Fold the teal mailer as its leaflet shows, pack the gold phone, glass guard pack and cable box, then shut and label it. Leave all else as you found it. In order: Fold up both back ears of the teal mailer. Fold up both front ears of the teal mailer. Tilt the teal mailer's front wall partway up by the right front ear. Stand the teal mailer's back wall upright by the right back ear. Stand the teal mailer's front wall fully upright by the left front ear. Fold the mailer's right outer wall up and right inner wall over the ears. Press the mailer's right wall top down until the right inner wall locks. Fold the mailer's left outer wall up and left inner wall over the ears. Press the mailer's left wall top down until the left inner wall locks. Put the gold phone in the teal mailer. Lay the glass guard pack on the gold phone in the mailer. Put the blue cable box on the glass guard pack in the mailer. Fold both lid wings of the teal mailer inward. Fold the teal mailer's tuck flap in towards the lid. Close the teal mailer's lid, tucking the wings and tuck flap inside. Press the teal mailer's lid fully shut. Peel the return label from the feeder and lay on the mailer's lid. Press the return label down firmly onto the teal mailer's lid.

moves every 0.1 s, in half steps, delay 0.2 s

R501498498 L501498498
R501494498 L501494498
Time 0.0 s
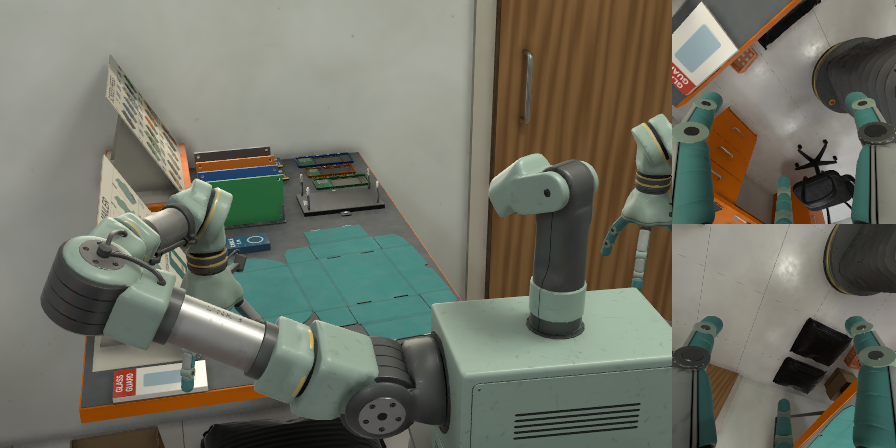C523 R635685624500600500401500489142t500418647i571541647m429541647e674639567 L449680549500600500599500511142t500582647i571459647m429459647e426615482

R501484498e497488503 L501484498e500486504
R501470498e497474503 L502470496e500472504
R501454498e497458503 L502454496e500456504
R501440498e497446503 L502440496e503444503
R502434496e497442503 L499434497e503440503
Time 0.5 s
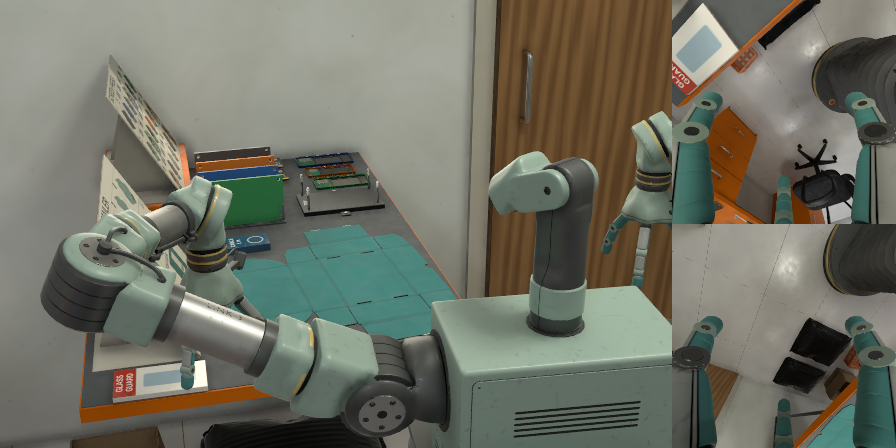C523 R635682624500600500401500489142t500418647i571541647m429541647e674635567 L449677549500600500599500511142t500582647i571459647m429459647e426611482

R502438496e497442503 L499436497e503440503
R501442498e497446503 L501442498e500444504
R501444498e497446503 L501446498e500444504
R501444498e497446503 L501446498e500444504
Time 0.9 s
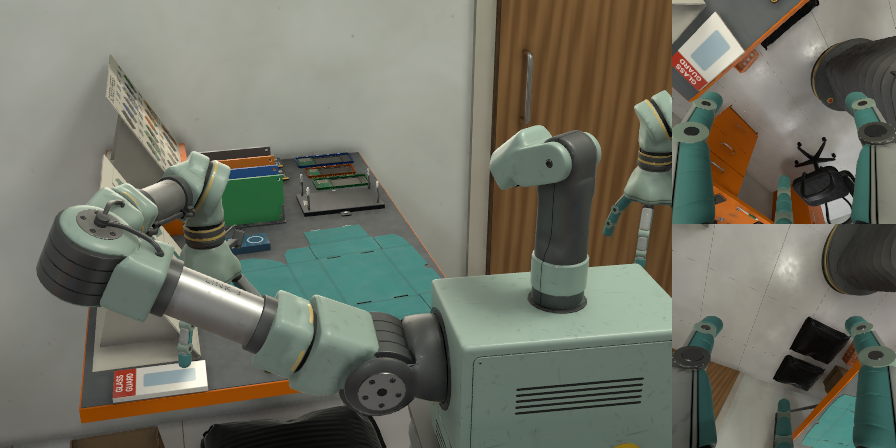C523 R635672624500600500401500489142t500418647i571541647m429541647e674626567 L449667549500600500599500511142t500582647i571459647m429459647e426602482

R501444498e497446503 L501444498e500444504
R501444498e497446503 L502444496e500444504
R501444498e497448503 L502444496e500446504
R500446496e497450503 L502446496e500448504
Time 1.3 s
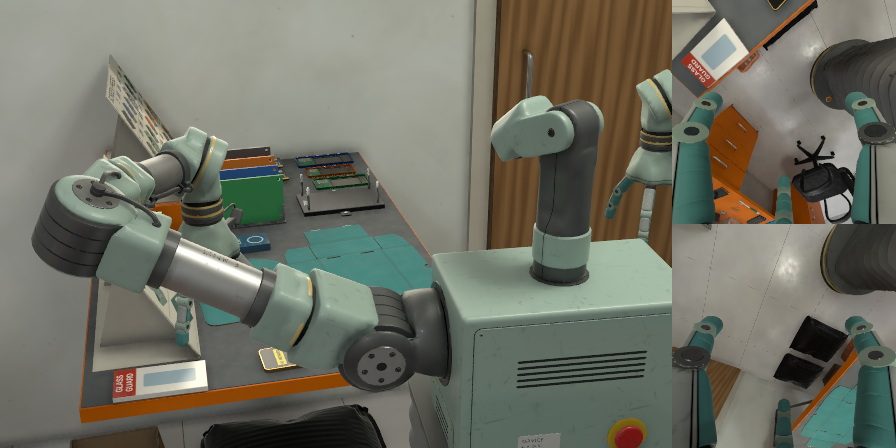C523 R635663624500600500401500489142t500418647i571541647m429541647e674617567 L449658549500600500599500511142t500582647i571459647m429459647e426593482

R500450496e497452503 L499448497e499450506
R502448496e497450503 L499448497e499448506
R501446498e497448503 L501446498e499446506
R501448498e498450504 L501448498e498448505
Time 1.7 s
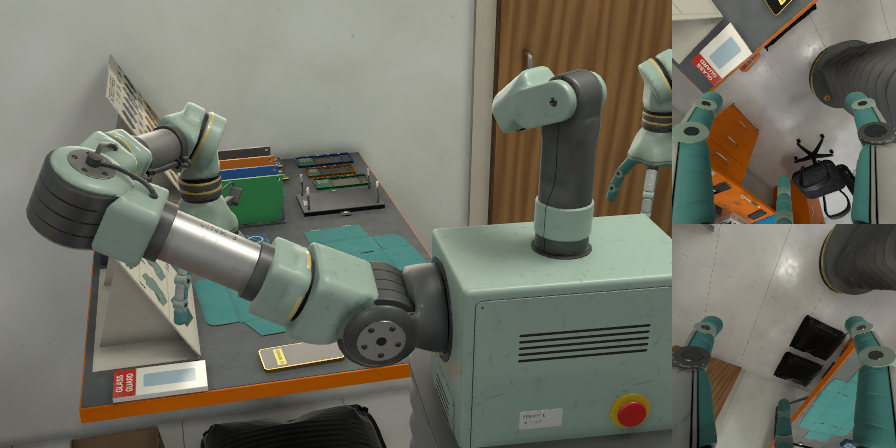C523 R635655624500600500401500489142t500418647i571541647m429541647e674609567 L449650549500600500599500511142t500582647i571459647m429459647e426584482

R501460498e498456504 L502458496e495454506
R501474498
L502488496
hold
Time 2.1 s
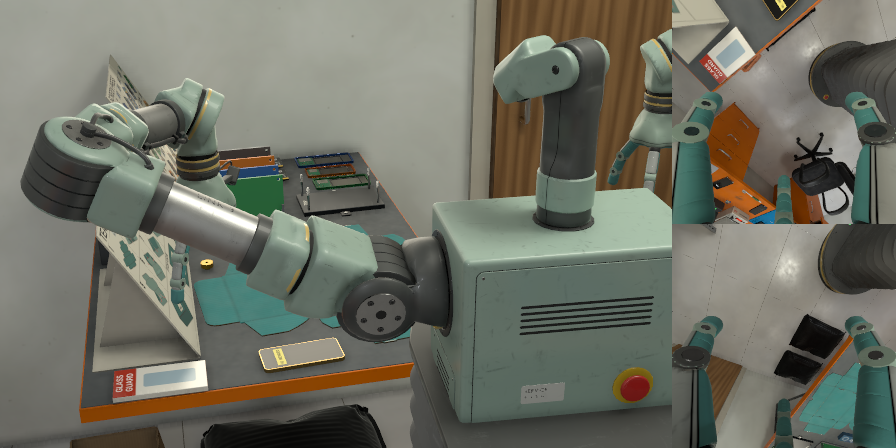C523 R635648624500600500401500489142t500418647i571541647m429541647e674602567 L449643549500600500599500511142t500582647i571459647m429459647e426578482

hold
hold
R502496496
hold
hold
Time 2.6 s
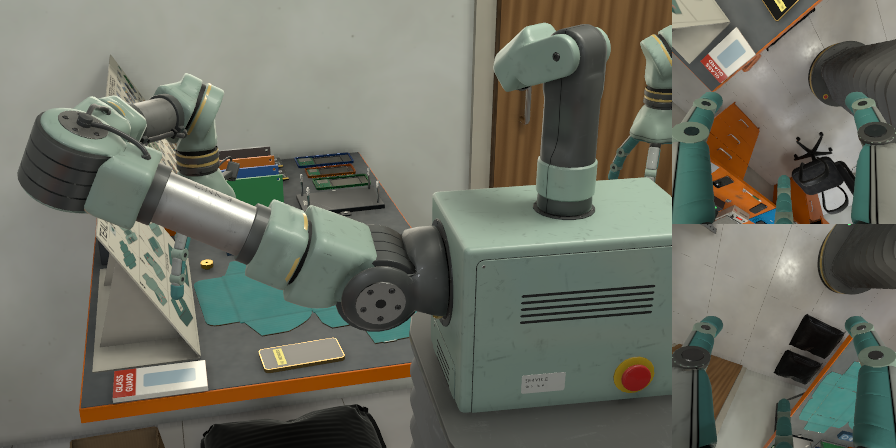C523 R635647624500600500401500489142t500418647i571541647m429541647e674601567 L449642549500600500599500511142t500582647i571459647m429459647e426577482

hold
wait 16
R478510501501462503500t500507500i494497500m506497500 Lt500493500i494503500m506503500
R454526504500422504500t500512500i490494500m510494500 Lt500488500i489506500m511506500
R423552505501390507500t500511500i490494500m510494500 Lt500489500i490506500m510506500
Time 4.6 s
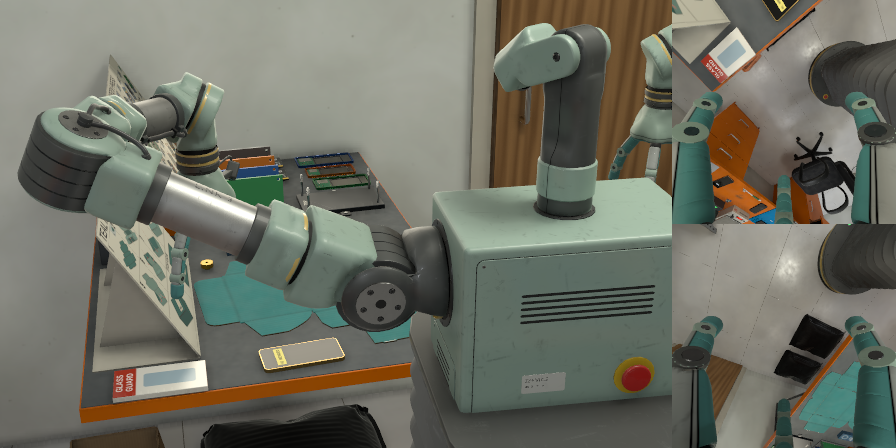C523 R635647624500600500401500489142t500418647i570541647m430541647e674601567 L449642549500600500599500511142t500582647i571459647m429459647e426577482

R405572508503380508500t500509499i491495499m509495499 Lt500491500i491506500m509506500
R396584508505378509500t500506500i491495500m509495500 Lt500494500i491506500m510506500
R396584508505378509500t500505500i490495500m510495500 Lt500495500i490506500m510506500
R400578508507378508500t500505500i490494500m510494500 Lt500495500i490505500m510505500
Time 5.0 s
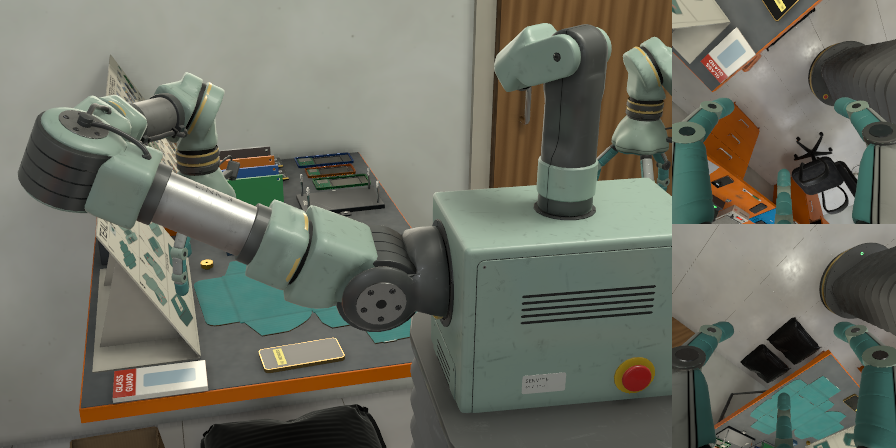C523 R622656626497600499423497436117t500433647i557533647m443533647e668605573 L449642549500600500599500511118t500568647i558467647m442467647e426577482

R405574508507378508500t500507500i490494500m510494500 Lt500493500i490505500m510505500
R403574507509376509500t500508500i490494500m510494500 Lt500492500i490505500m510506500
R400578508509376509500t500508500i490494498m510494498 Lt500492500i490506499m510506499
R399580510511376509500t500508500i490494494m510494494 Lt500492500i490506495m510506494
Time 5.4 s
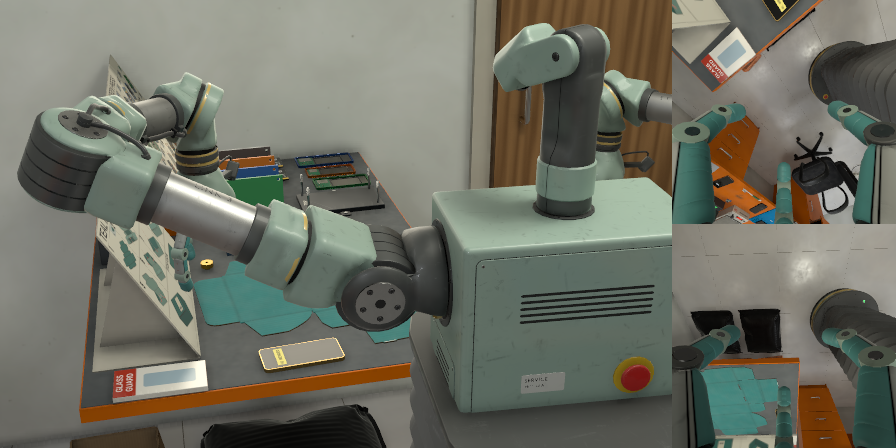C523 R606669627493600499482498402094t500440647i546526647m454526647e659611579 L449642549500600500599500511094t500560647i546473647m455473647e426577482

R409576507511384509500t500509500i490494490m510494490 Lt500491500i490506491m510506490
R437552504509416509500t500509500i489494488m511493488 Lt500491499i489507487m511506487
R467526500506454505500t500511494i496498494m504498494 Lt500489494i492505490m504502494
Rt500512490i496498495m504498495 Lt500488491i497502495m503502496
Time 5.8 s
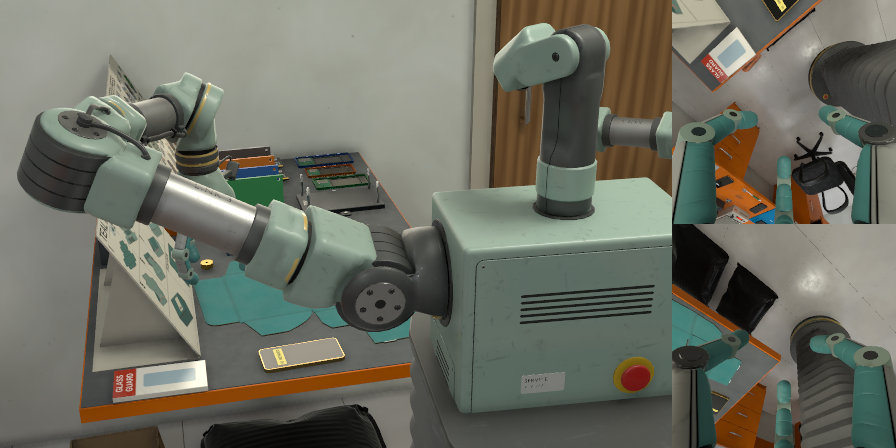C523 R591681629490599498541502409070t500449647i534519641m466520641e651616584 L449642549500600500599500511070t500551647i534480642m466481641e426577482

Rt500512488m502499498 Lt500488488i498501498m502501498
Rt500511493i497498498m503498498 Lt500489494i496502499m503502498
Rt500511499i488493494m512493494 Lt500489499i487507493m512507493
R503498499t500498501i499500500m501500500 Lt500502502i500499500m501500500
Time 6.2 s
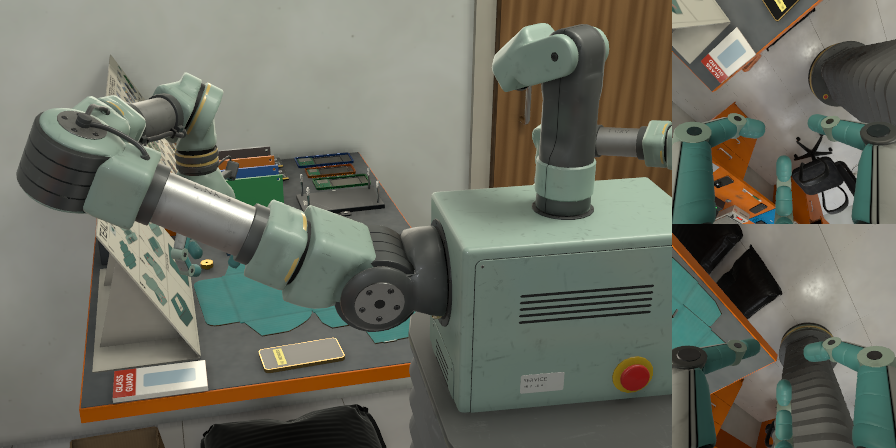C523 R587684629488599498559506419048t500466636i527516632m473515633e648618585 L449642549500600500599500511048t500534636i526485633m473484633e426577482

Rt500498497i502501501m498501501 Lt500502497i504498502m498499501
R505496498t500499497i502501501m498501501 L502496496t500501496i505498503m497498502
Rt500501497i503501501m497501501 L502494495t500499497i503499501m497499501
Rm498501501 Lt500499499
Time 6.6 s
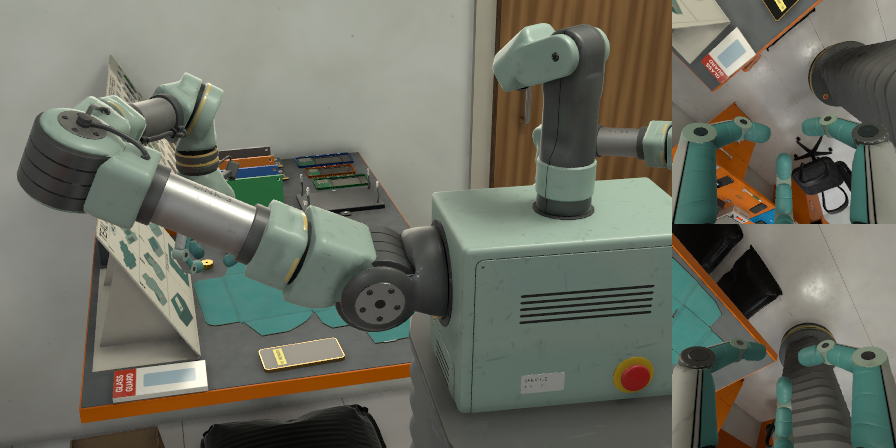C523 R587684629488599498558506419042t500469634i524514632m476514632e648618585 L448642549500600500599500511042t500531635i524486632m476486632e426577482

hold
Li501499500
Rt500500501
hold
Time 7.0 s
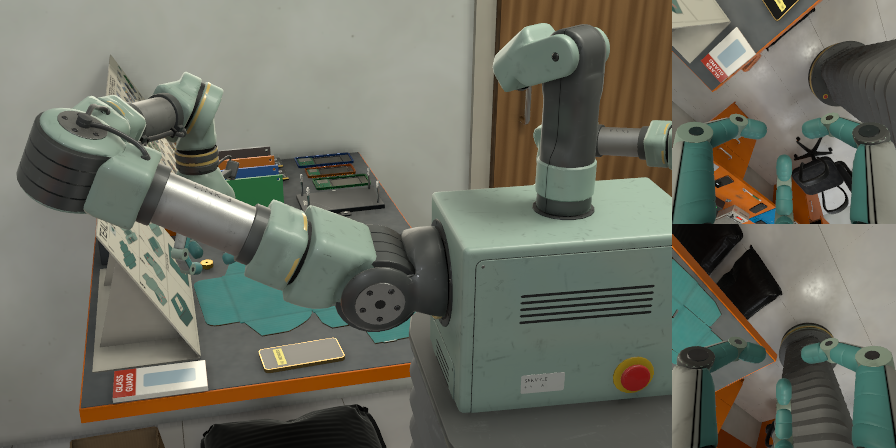C523 R587684629488599498558506419044t500470632i526515632m474515633e648618585 L448641548500600500599500511044t500530633i526485632m474485633e426577481

hold
L501500498501496498500
L496504498502492496500
L491512500504484491500
L486518502506478487500
L482528505506470483500
L481538509507466479500
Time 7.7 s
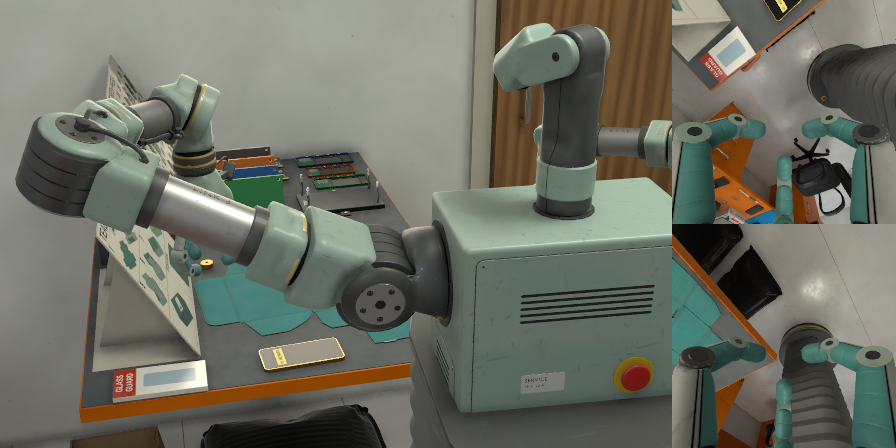C523 R587684629488599498558506419044t500470633i526515632m474515633e648618585 L448643549503600501599497516044t500530633i526485632m474485633e424580480

L482548516504460476500e470582498
L486558522504456471500e470596499
L493568530501454468500e471606511
L502578538498454466500e473618521
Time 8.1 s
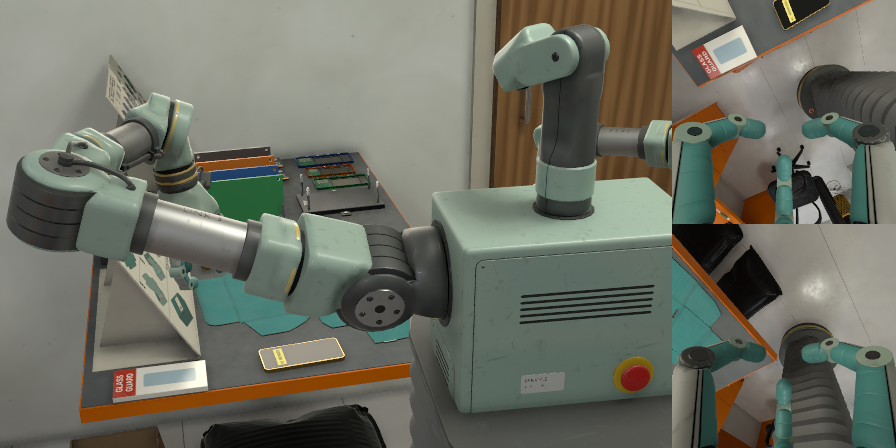C523 R587684629488599498558506419044t500470633i526515632m474515633e648618585 L445649551515599506592484535044t500530633i526485632m474485633e420592478

L515586549494456464500e476628538
L532590560492458464500
L550594573488460464500e491634575
L568592583484464467500e502628593
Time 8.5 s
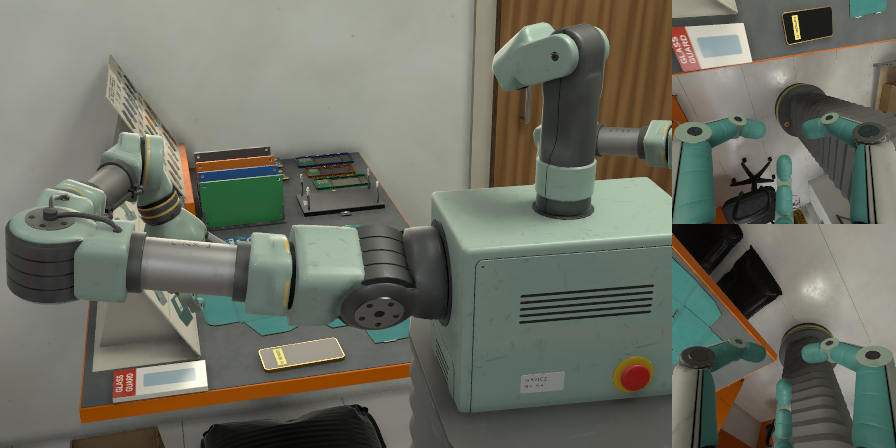C523 R587684629488599498558506419044t500470633i526515632m474515633e648618585 L445662558532594511575468557044t500530633i526485632m474485633e416611483

L587586594480470471500e514618616
L602578601478476477500e524598631
L615568604475480482500e536578645
L624556604475484491500e546554652
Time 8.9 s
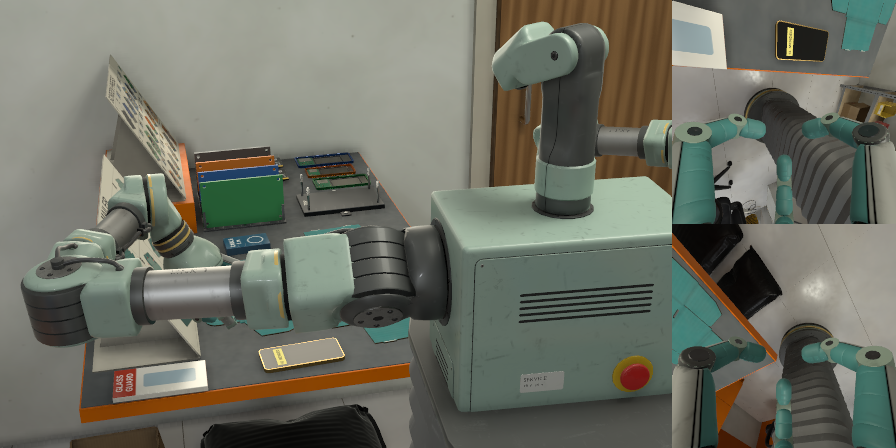C523 R587684629488599498558506419044t500470633i526515632m474515633e649618585 L456678572547587510555461574044t500530633i526485632m474485633e417631499

L630544602477488498500e557534657
L628532597480490506500e566514657
L623520593481492513500e573492654
L613510586484492521500e578472645
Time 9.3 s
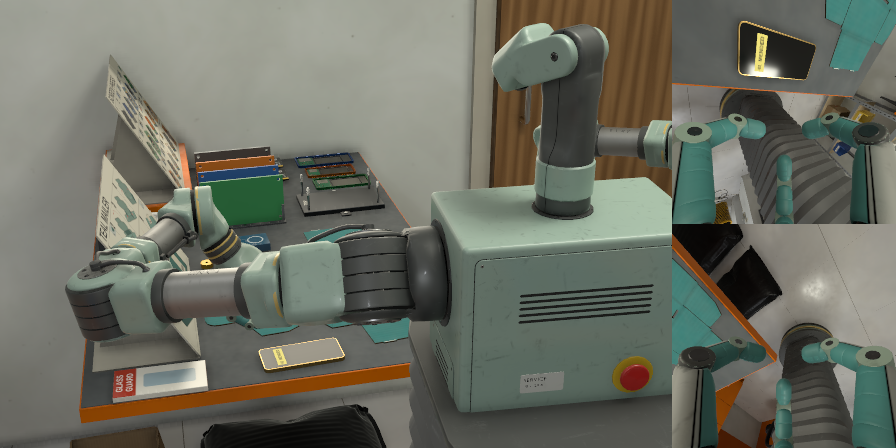C523 R587684629488599498558506419044t500470633i526515632m474515633e649618585 L476687589552585502546470583044t500530633i526485632m474485633e425638524

L602502581489492526500e582456635
L588494572493492530500e582446620
L575488567497492531500e583440608
L561482560500492533500e580440591
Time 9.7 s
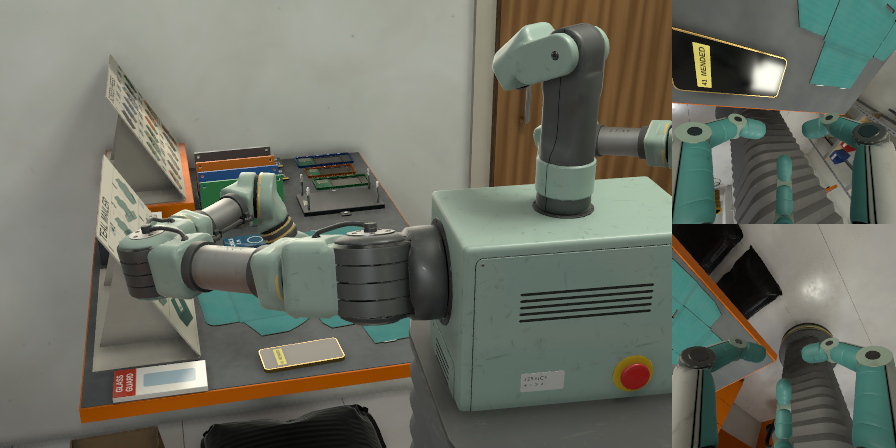C523 R587684629488599498558506419044t500470633i526515632m474515633e649618585 L492690602544590496545481587044t500530633i526485632m474485633e434634541

L548478554503492532500e577438578
L535476549505492528500e570440564
L525476542506492527500e562448552
L518478534505492522500e553458539
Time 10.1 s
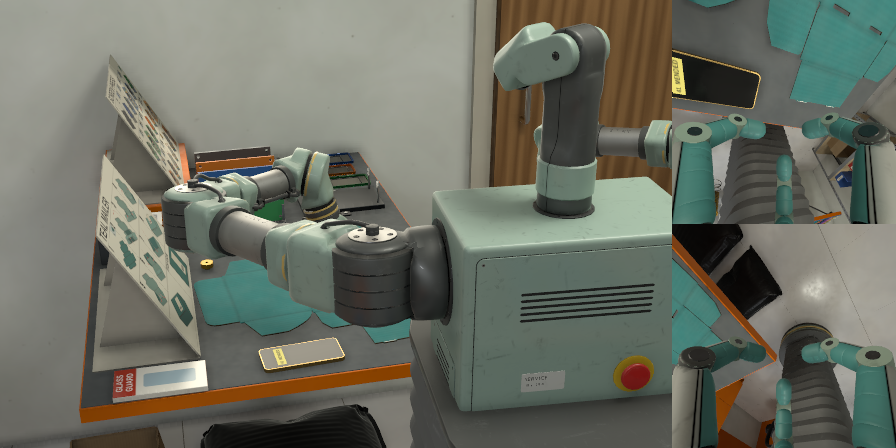C523 R587684629488599498558506419044t500470633i526515632m474515633e649618585 L503688614526597497543491590044t500530633i526485632m474485633e449622559

L513480525505494518500e543468530
L509486515504496511500e530478520
hold
hold
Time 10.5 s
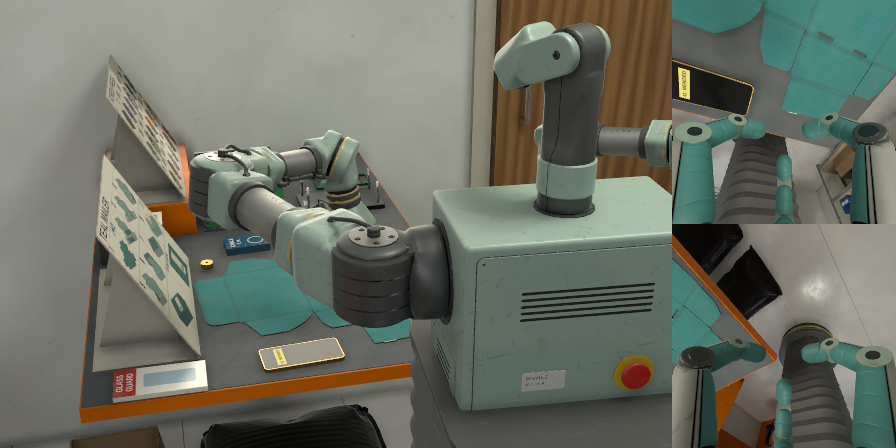C523 R587684629488599498558506419044t500470633i526515632m474515633e649617585 L506685620514599500541494591044t500530633i526485632m474485633e455615564

hold
hold
hold
hold
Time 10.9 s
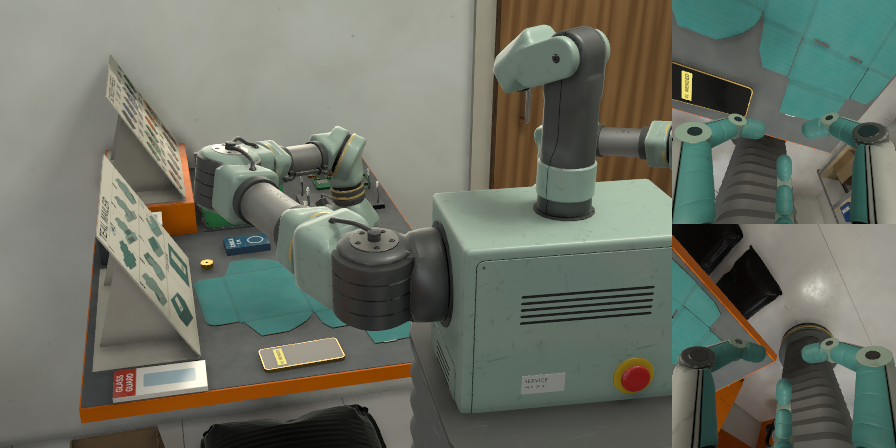C523 R587684629488599498558506419044t500470633i526515632m474515633e649618585 L506684621512599501540494591044t500530633i526485632m474485633e456615564

B500499501
B502495505
B503491509
B505486514
B506482518
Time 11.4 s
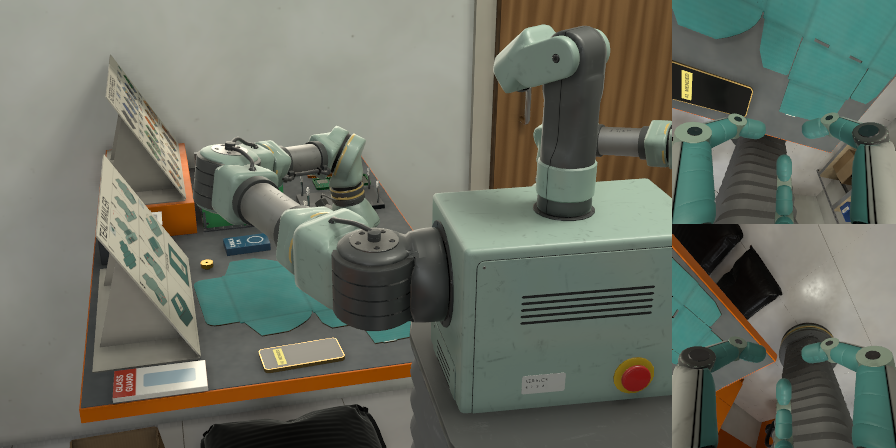C523 R587684630488599498559506419044t500470633i526515632m474515633e649618587 L505684621513599501540494592044t500530633i526485632m474485633e457615564

B508477522
B510473526
B511469530
B513465535
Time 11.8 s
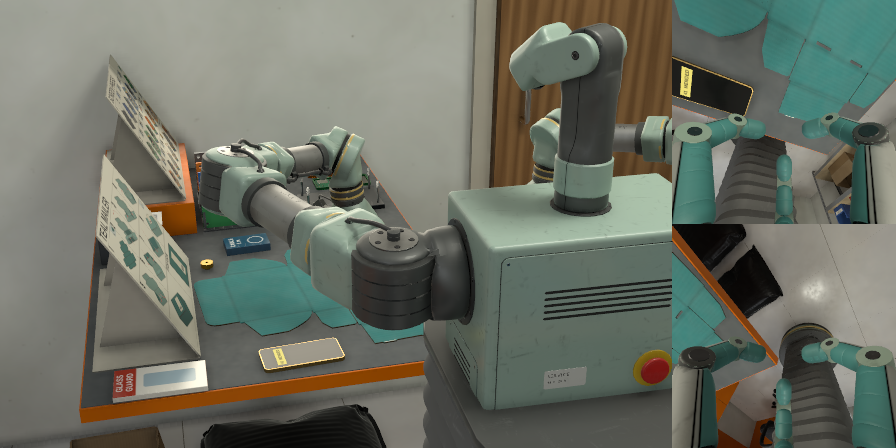C523 R587684635488599498563506423044t500470633i526515632m474515633e651618596 L506684621513599502534494594044t500530633i526485632m474485633e461615561

B514462538
B516458542
B517454545
B519451549
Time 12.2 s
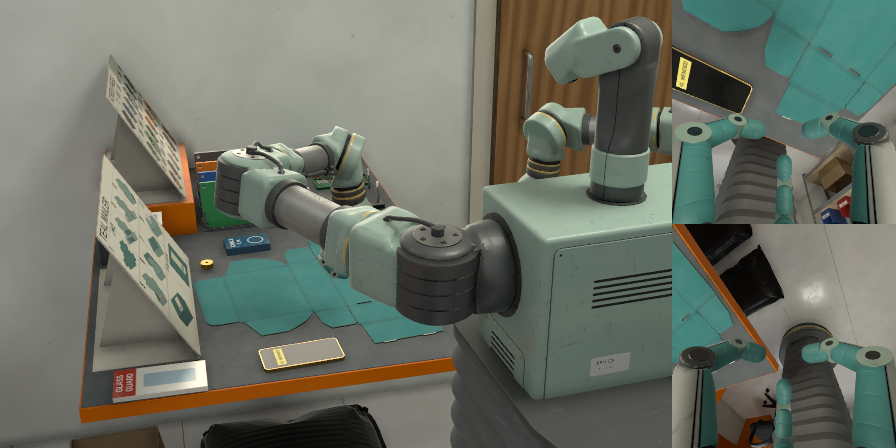C523 R585684643488599497570506429044t500470633i526515632m474515633e653618608 L506684622512599503526494596044t500530633i526485632m474485633e466615558

B520448552
B521445555
B523442558
B524440561
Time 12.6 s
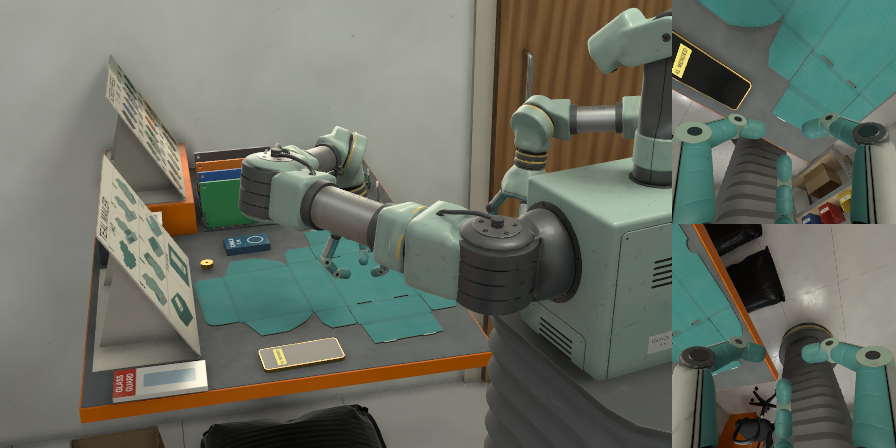C523 R582684655489599495579506440044t500470633i526515632m474515633e653618630 L506684623512599505512494599044t500530633i526485632m474485633e475615555

B525437563
B525435565
B526434566
B527432568
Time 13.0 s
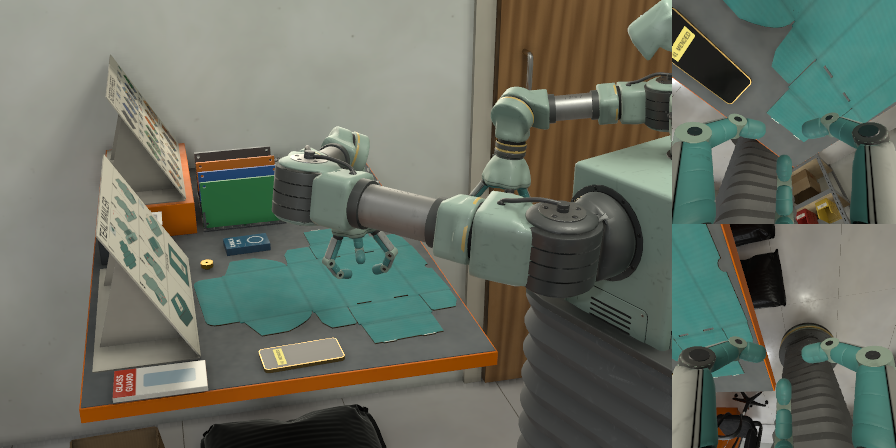C523 R574684671490599493590506457044t500470633i526515632m474515633e648618665 L506684625511599507492494599044t500530633i526485632m474485633e492615551

B528431569
L500498500 B529430571
B529429572
B529428572
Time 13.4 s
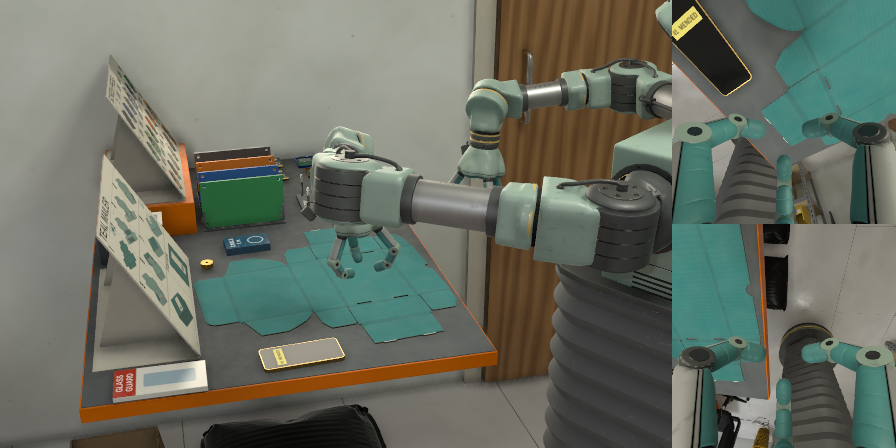C523 R565684683491599491596506473044t500470633i526515632m474515633e640618687 L506684626509599509475494597044t500530633i526485632m474485633e503615551

B529428572
B530428572
B529428572
B529429572
